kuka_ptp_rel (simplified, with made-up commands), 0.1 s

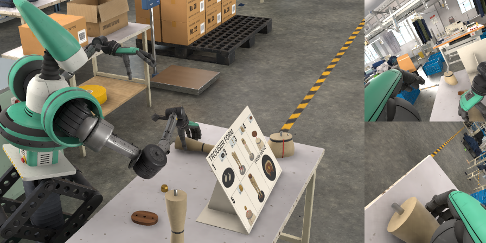R joints 57 26 -55 88 37 -62 8, 605 -48 28, 9 -11 -99, 78 62 1, 50, tips 16 13 124, 21 79 125, 4 78 125, -13 76 121, -28 87 109. L joints 39 48 -3 122 83 -66 2, 511 160 322, 24 -48 -84, -70 52 -49, 96, tips 15 12 123, 21 -106 124, 4 -106 125, -13 -107 122, -28 -104 102. Torso joints 184. Base. Camera -401 -1669 1103, 46 76 -45, 85 -53 -3

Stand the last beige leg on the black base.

R: PTP_REL {A1 1.29, A2 0.31, A3 0.43, A4 1.26, A5 1.01, A6 -1.95, A7 0.30}
R: GRIP(35.5)
L: PTP_REL {A1 -0.07, A2 -0.01, A3 0.00, A4 -0.01, A5 -0.01, A6 0.03, A7 -0.04}
